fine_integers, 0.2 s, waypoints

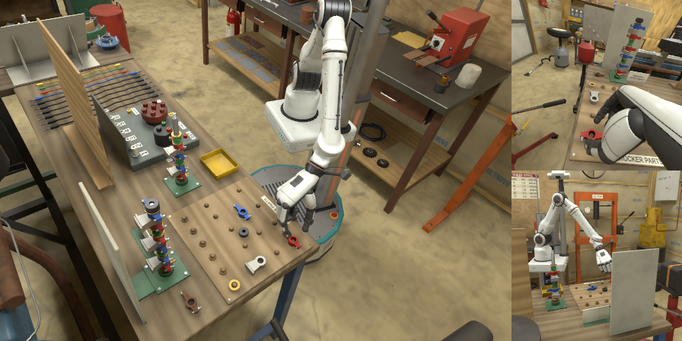R 333 562 65, -1 39 -92, 100 3 0, 23, tips 21 35 176, 22 97 178, 9 62 105, -14 57 94, -30 55 84. Base. Camera 755 1105 983, -30 -64 -71, -93 35 8
33285,56161,6523,-19711,-20292,-3989,2308,2099,3512,17640,2178,9739,17818,909,6161,10546,-1383,5737,9372,-2998,5546,8436,0,0,0

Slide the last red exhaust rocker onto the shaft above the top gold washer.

33787,56346,5704,-19711,-20295,-3993,2327,2078,3483,17644,2156,9771,17821,902,6159,10555,-1473,5692,9354,-2936,5550,8396,-11,3,3
